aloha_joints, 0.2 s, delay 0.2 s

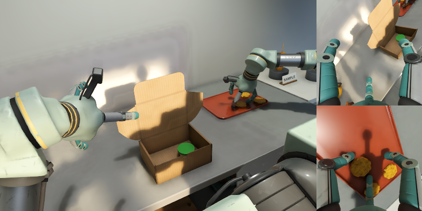R joints 89 44 -88 93 -136 90 -94, 628 -264 30, 40 -1 -91, 43 -88 20, 80, tips 0 -47 147, 42 24 147, -41 25 146. L joints 25 71 36 125 -113 110 -118, 388 383 295, 74 -45 -50, -53 -85 -2, 142, tips 0 82 147, 71 -41 147, -71 -41 147. Torso joints 266. Base. Camera -84 423 554, 81 -32 -48, -42 -90 -10
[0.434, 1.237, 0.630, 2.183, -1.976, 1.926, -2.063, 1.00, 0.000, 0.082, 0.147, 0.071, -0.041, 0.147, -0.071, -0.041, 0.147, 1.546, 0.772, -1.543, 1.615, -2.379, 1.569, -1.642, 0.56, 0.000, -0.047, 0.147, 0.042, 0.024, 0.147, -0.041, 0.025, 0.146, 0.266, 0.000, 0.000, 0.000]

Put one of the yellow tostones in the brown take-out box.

[0.437, 1.238, 0.623, 2.182, -1.975, 1.921, -2.061, 1.00, 0.000, 0.082, 0.147, 0.071, -0.041, 0.147, -0.071, -0.041, 0.147, 1.536, 0.775, -1.545, 1.621, -2.382, 1.562, -1.634, 0.39, 0.000, -0.038, 0.146, 0.032, 0.018, 0.146, -0.032, 0.018, 0.145, 0.265, 0.000, 0.000, 0.000]
